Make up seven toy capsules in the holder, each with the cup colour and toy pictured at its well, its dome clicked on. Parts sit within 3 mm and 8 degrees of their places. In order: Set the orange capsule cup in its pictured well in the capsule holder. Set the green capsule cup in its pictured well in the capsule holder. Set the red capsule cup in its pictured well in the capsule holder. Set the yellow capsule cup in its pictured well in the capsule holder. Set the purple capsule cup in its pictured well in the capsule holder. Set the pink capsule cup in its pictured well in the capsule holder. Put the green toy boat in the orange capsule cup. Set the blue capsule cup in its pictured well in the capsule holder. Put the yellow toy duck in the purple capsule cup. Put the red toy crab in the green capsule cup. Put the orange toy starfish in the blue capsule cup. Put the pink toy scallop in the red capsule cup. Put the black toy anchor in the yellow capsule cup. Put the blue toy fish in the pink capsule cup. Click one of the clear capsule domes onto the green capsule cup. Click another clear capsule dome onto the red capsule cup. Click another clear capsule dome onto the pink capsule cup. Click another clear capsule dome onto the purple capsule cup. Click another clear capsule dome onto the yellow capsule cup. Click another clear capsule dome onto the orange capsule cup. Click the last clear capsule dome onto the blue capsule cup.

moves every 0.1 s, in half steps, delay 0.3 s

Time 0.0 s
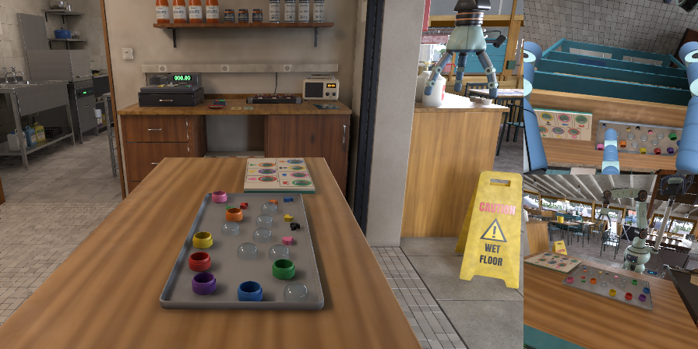C517 R621522502501600500461500408142t500418647i571541647m429541647e665444428

hold
B503499500
B511495500
B522490501
B533486501
B542482501
B549478501
B554476502
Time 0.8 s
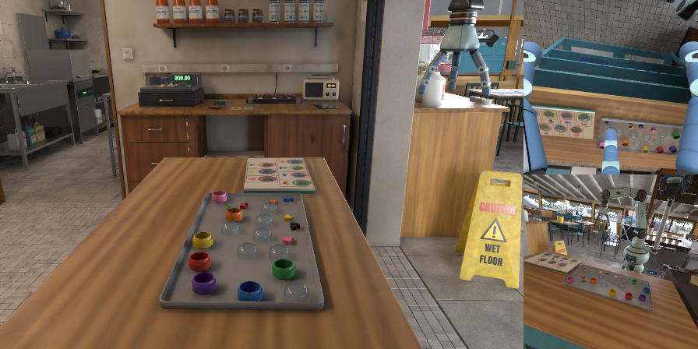C517 R617521506500600500461500408142t500418647i571541647m429541647e662444432

B558474502
B560474502
B560474501
B557475501
B552477501
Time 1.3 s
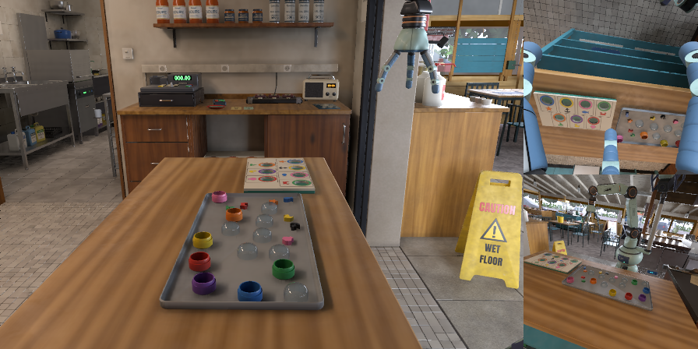C517 R592522532501600500461500408142t500418647i571541647m429541647e636444458

B545480501
B537484501
B528488501
B518492501
hold
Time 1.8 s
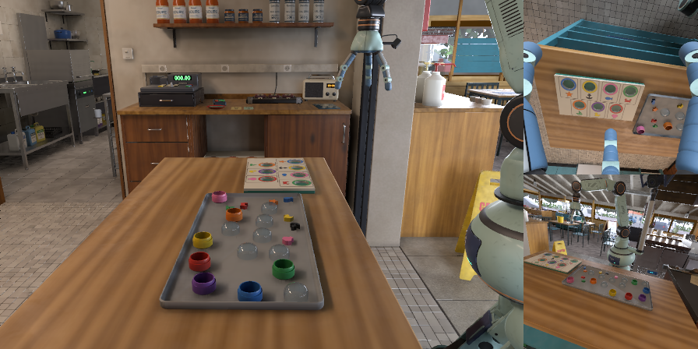C517 R570522553501600499462500408142t500418647i571541647m429541647e616444480

hold
hold
hold
hold
hold
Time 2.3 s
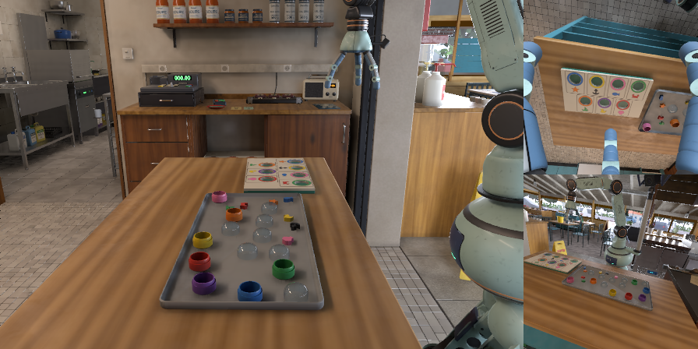C517 R568522555501600500462500408142t500418647i571541647m429541647e612444483

hold
hold
R490506488t500512500i490494500m510494500
R476514476
R463522463t500511500i491495500m509495500
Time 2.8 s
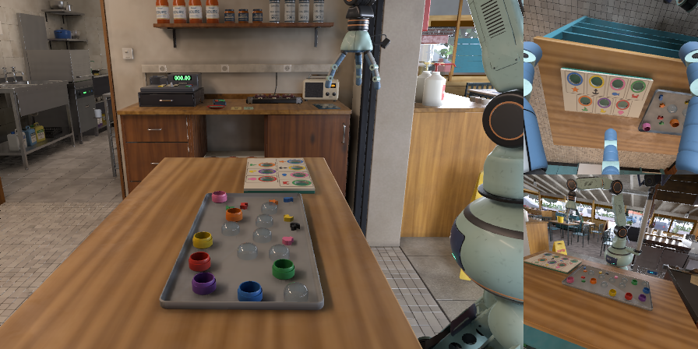C517 R567522556501600500462500408142t500418647i571541647m429541647e612444483

R451528451t500507499i491495499m509495499
R447532445t500506500i491495500m509495500
R445532443t500505500i491495500m509495500
R447532445t500506500i490494500m510494500
R447532445t500507500i490494500m510494500
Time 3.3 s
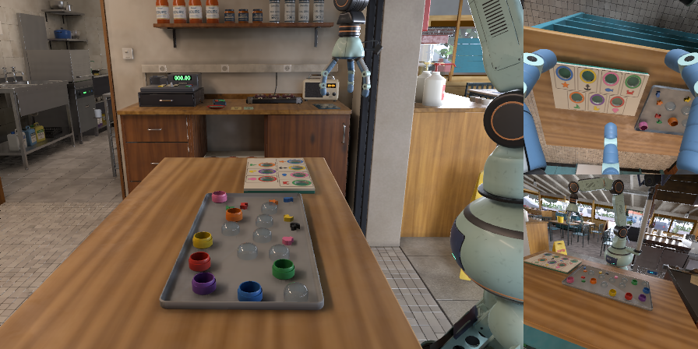C517 R558527547501600500462500408116t500433647i557533647m443533647e611444481

R447532445t500508500i490494500m510494500
R447532445t500508500i490494500m510494500
R447532447t500508500i490494500m510494500
R447532447t500508500i489494500m511494500
R447532445t500508500i491495500m509495500
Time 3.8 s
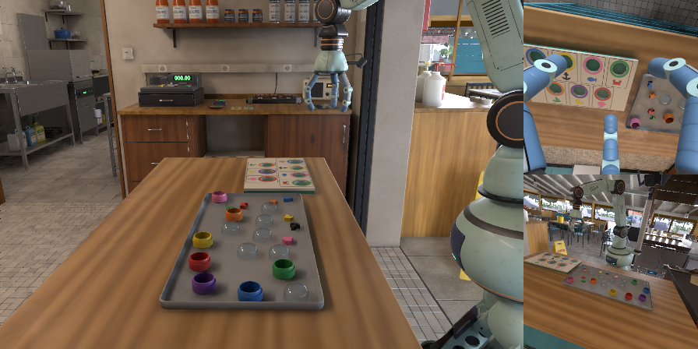C517 R542537530501600500462501408085t500444647i542524647m458524647e606445478

R447532445t500511500i495497500m505497500
R445532445t500512500i497498500m503498500
R447530447t500508500
R447532445498500502500t500505498i491495497m509495497
R447532445t500504500i499500500m501500500
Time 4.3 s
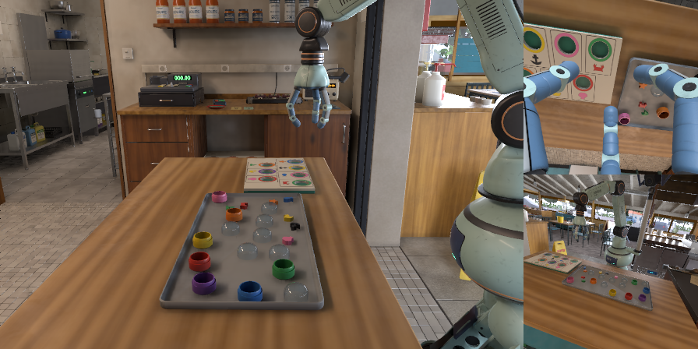C517 R528546515501600500462501408058t500459647i531518647m469518647e598448477

R447532445t500506499i494497498m506497498
R445532445t500502501i504502501m496502501
R445532447
R447532447i504502501m496502501
R449532445
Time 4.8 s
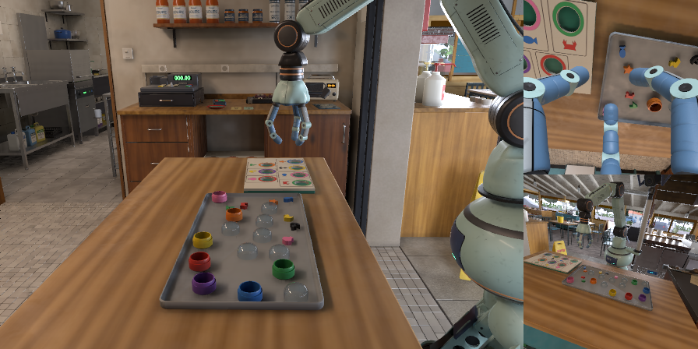C517 R515553501501600500462500408046t500467646i526515646m474515646e589452476

R447532445
R447530447
R447532447
R447532445
R447534445
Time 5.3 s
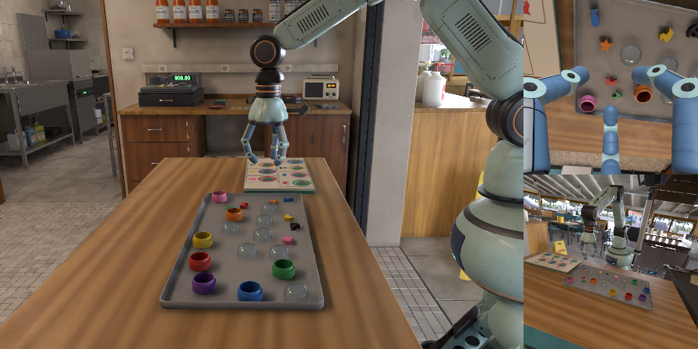C517 R499563485501600500462500408051t500466647i529517646m471517646e575461472

R447538447
R451540453
R465536467
R482530480
R492520490
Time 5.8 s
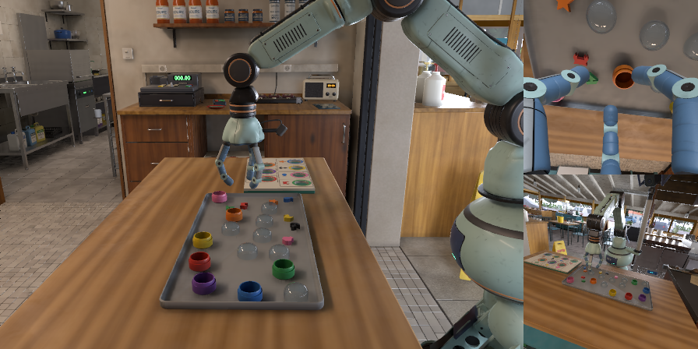C517 R484573470501600500462500408051t500466647i529517646m471517647e563473466

R498510498
R500504500
hold
R500500500
hold
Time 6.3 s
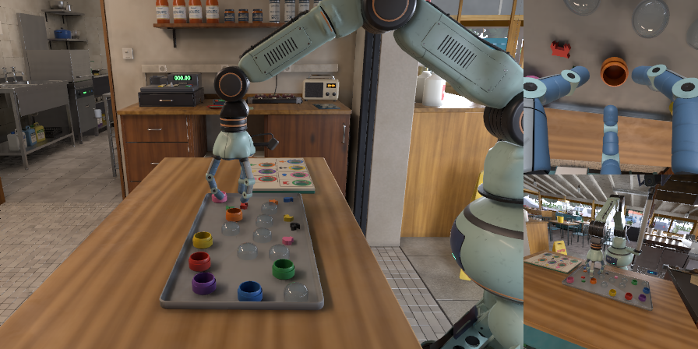C517 R482578468500600500462500408051t500466647i529517646m471517647e560476465

R500502500
R496516494
R492530490
R494538492
R496536498t500501500i499500500m501500500
R500534500t500505499i495497499m505497499
R500528500t500501500i499500500m501500500
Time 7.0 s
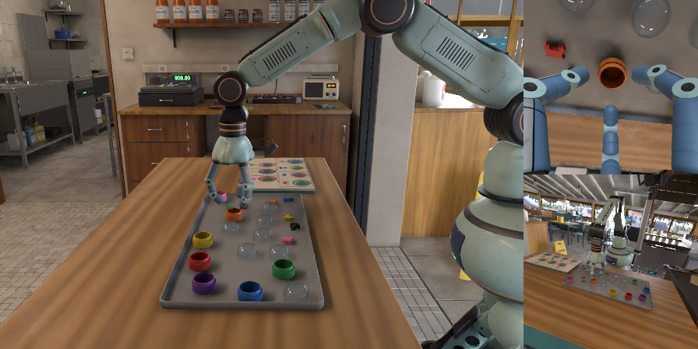C517 R481581466500600500462500408051t500466647i529517646m471517647e558479465

R500516500t500504499i496497499m504497499
Rt500500501i501500500m499500500
hold
Rt500504501i497499501m503499501
Rt500506500
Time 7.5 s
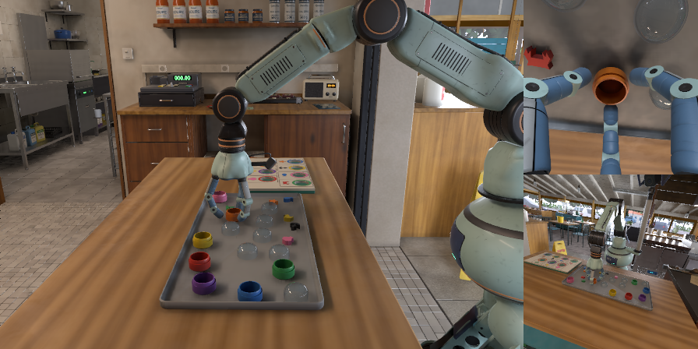C517 R480589466500600500462500408045t500469646i526515646m474515646e556482465

Rt500507499
Ri495497500m505497500
Rt500504498i496497498m504497498
Rt500506498i492495497m508495497
Rt500508497i490494495m510494495
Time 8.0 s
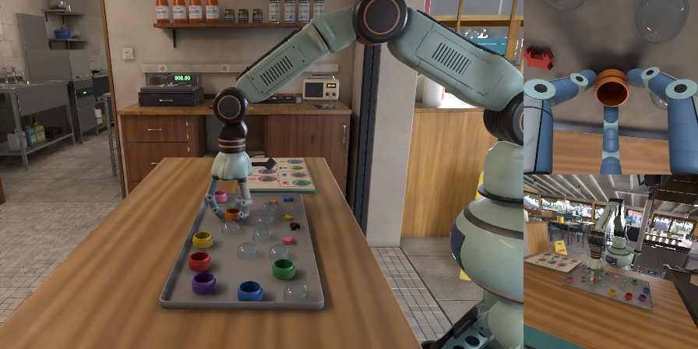C517 R481589466500600500462500408037t500475647i524514647m476514647e556482465

Ri491495496m509495496
hold
hold
R500484500
R500466502
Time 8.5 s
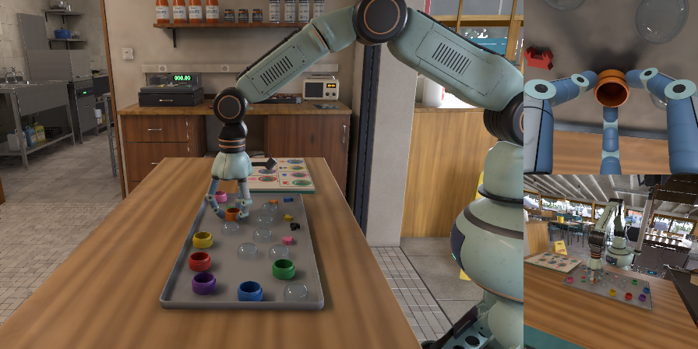C517 R481589466500600500462500408034t500476646i522513646m478513646e556482465

R504444518
R509434540
R515448572
R520472598
R522490614
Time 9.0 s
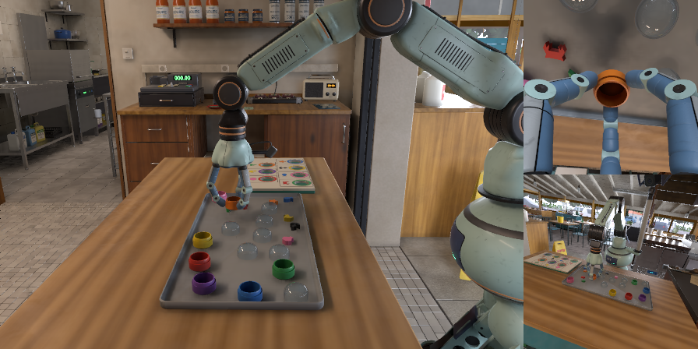C517 R481580469500600500462500408034t500476646i522513646m478513646e558479465

R524498616
R524500616
R524500616
R524500614
R524500616
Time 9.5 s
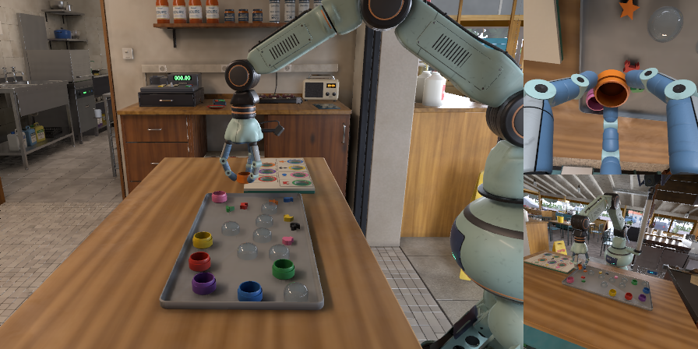C517 R487575500500600499462499408034t500476646i522513646m478513646e564475480

R524500616
R524500614
R524500614
R524500614502500502500
R524500618
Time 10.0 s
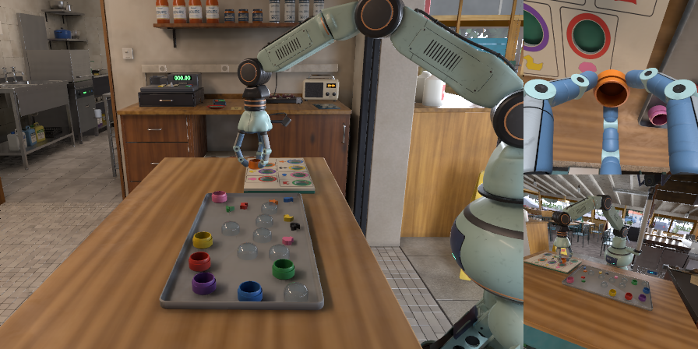C517 R494575531500600499462499408034t500476646i522513646m478513646e566480494

R524502614
R524510610
R520518600
R513524570
R507526536
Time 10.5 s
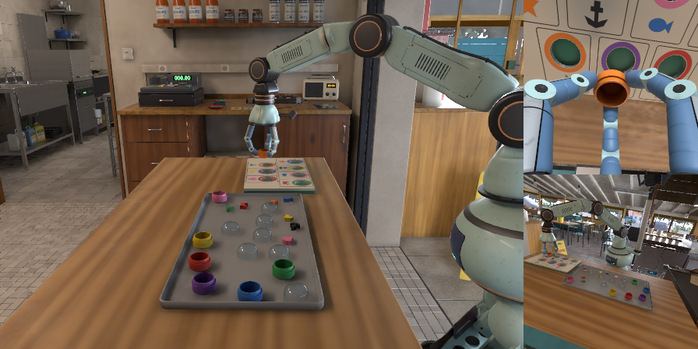C517 R500575559500600499462499408034t500476646i522513646m478513646e567489507

R502518512i492494497
R500510502
R500502500502500500500
hold
hold
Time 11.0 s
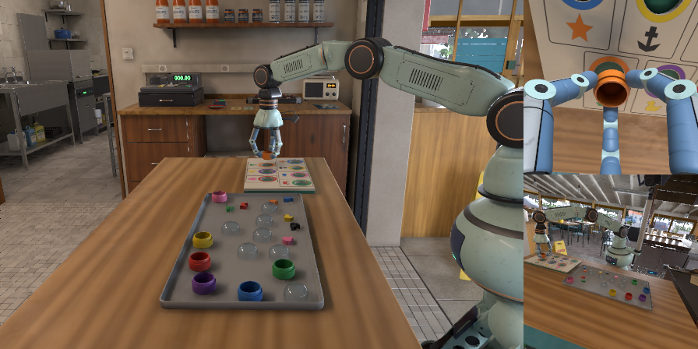C517 R502581572500600500462499408034t500476646i522513646m478513646e568503516

hold
R496514502
R494528504
R496532502
R498522502t500506498i493496498m506497498
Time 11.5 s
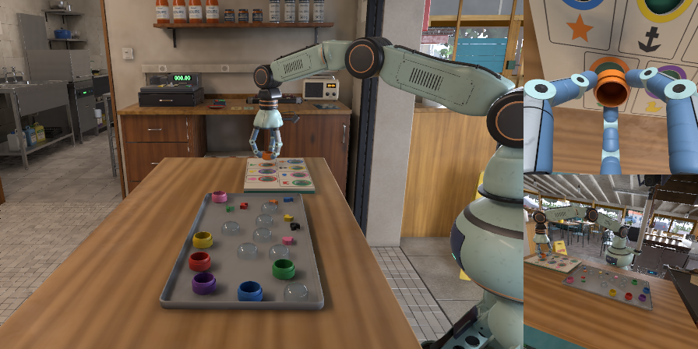C517 R502582572500600500462500408034t500476646i523513646m478513646e567503516

R500512500t500502499i498499499m502499499
R500506500t500499500i501500500m499500500
Rt500497500i503501500m497501500
Rt500495500i504502500m496502500
hold
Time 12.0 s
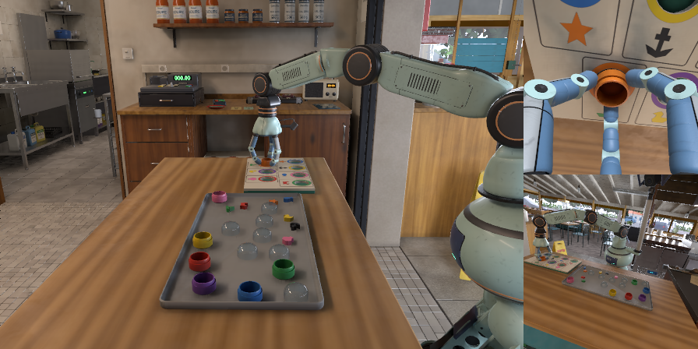C517 R502587572500600500462500408036t500475646i523513647m477513646e567507517

Ri503502500m499501500
hold
Ri502501500
Ri502501500
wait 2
R500484500
R500464494t500496500i503502500m497501500
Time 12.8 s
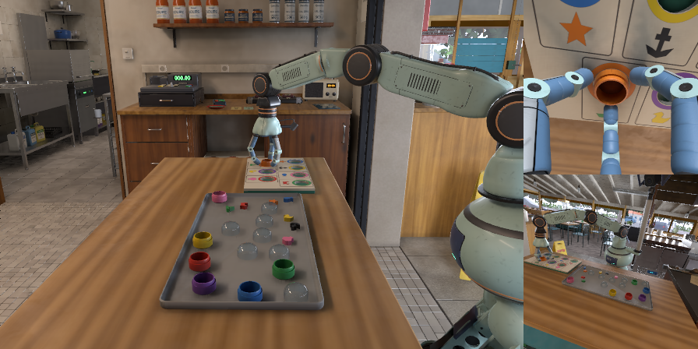C517 R502587572500600500462500408045t500470646i528516646m474515646e567507517

R501448474i501501500m497502500
R501444446
R502460412
R504482386
R504494378
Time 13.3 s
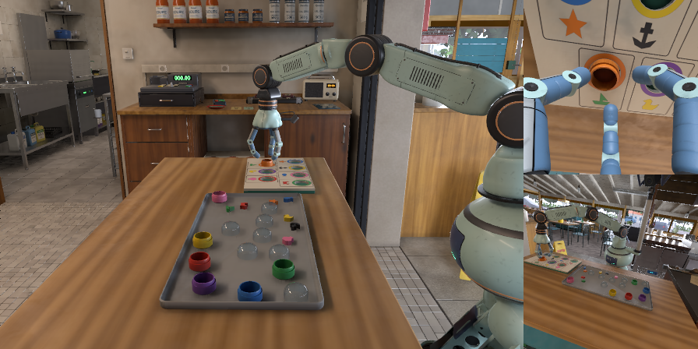C517 R502577567499600500462500408051t500467646i530517646m472516646e568496513

R502498376
R504500378
R504500376
R504500374
R504500378
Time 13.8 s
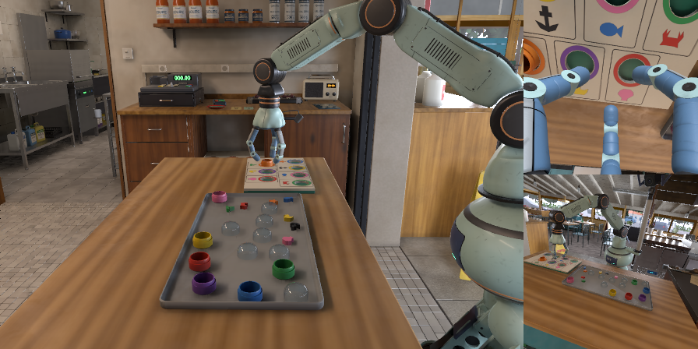C517 R503575535499600501462501407051t500466646i530517646m471517646e571474495

R502500376
R502500376
R504500378
R504500378
R504500378
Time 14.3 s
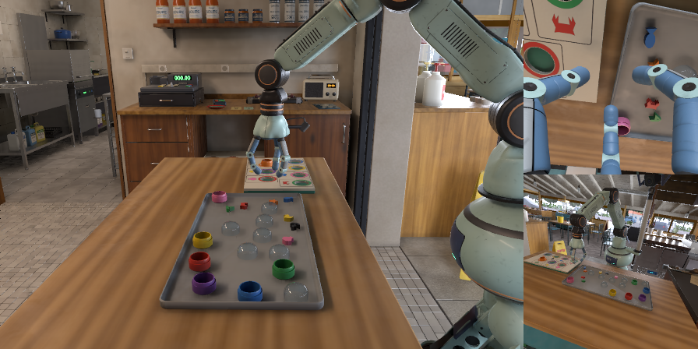C517 R504575501499600501462501407051t500466646i530517646m471517646e574464479

R504500376
R502498378
R502500378496500498500
R502500376
R504500378
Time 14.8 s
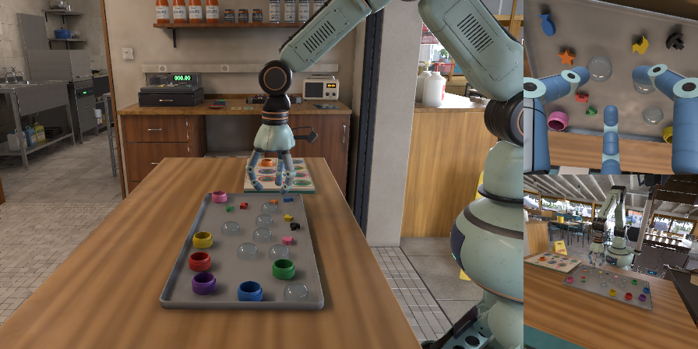C517 R505575467499600501462501407051t500466646i530517646m471517646e575460465

R504500378
R502500378
R502500378
R504504380
R504512386
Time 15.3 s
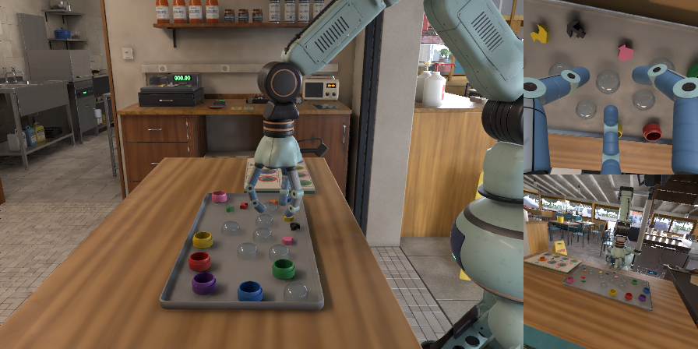C517 R506575434500600501462501407051t500466646i530517646m471517646e574461451

R502518396
R501526428
R499530464
R500522488
R500510498
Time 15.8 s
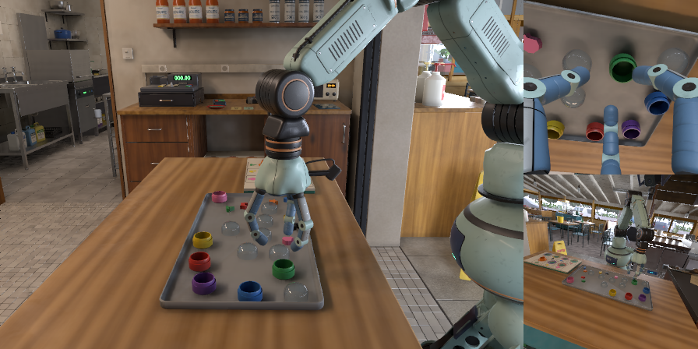C517 R506578405500600501462501407051t500466646i530517646m471517646e571466438

hold
hold
hold
R502518502
R502534504
R502538502t500503499i496498499m504497499
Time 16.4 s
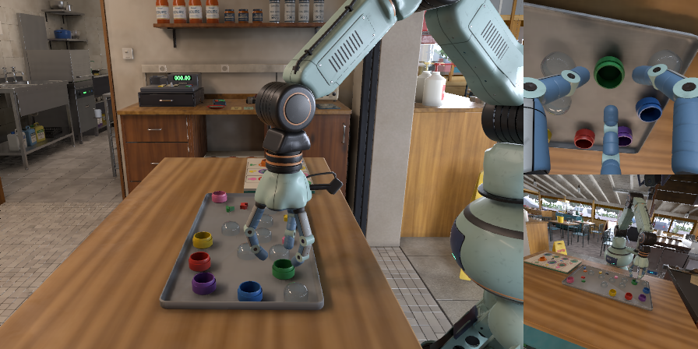C517 R506581404500600500462500407051t500466646i530517646m471517646e570468436

R500528500t500502500i497499500m502499500
R500516500t500503499i496498499m503498499
Rt500499501i501501501m499501501
Rt500502499i497498499m504498499
Rt500503501i497498501m503498501
